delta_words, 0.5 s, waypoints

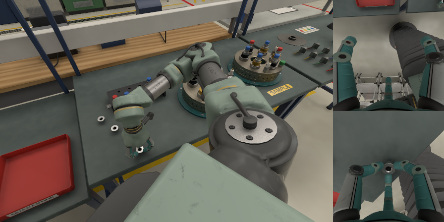R -105 568 298, 0 100 0, 47 0 -88, 25, tips 0 -21 145, 19 11 146, -17 9 145. L -341 219 18, 0 100 0, 60 0 80, 142, tips 0 82 147, 71 -41 147, -71 -41 147. Base. Head -53 49. Camera 583, 0 75 66, 100 0 0

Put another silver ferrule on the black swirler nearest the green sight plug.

R right 20 up 49 away 18 cw 1 close 15t500522488i472483481m527485482 L right 0 tipaway 0 B500500500
